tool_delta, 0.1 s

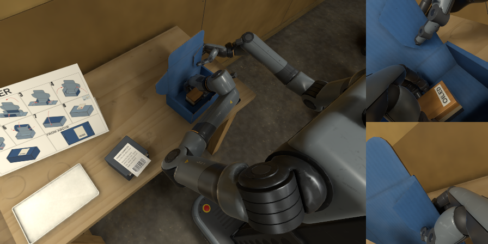R 104 765 700, -67 37 -64, -69 0 72, 3, tips 17 42 120, 25 61 123, 6 62 123, -14 62 121. L 110 843 601, 0 100 1, 70 1 -72, 44, tips 17 -18 123, 26 -79 125, 6 -79 124, -15 -79 121. Base. Camera 1694, 5 88 47, 100 -5 0

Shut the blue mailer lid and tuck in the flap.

R500501502500500500497t502514495i499487496m500494498r500494498 L499501506499500500486t502477495i499514498m500505499r500503500 B500500500
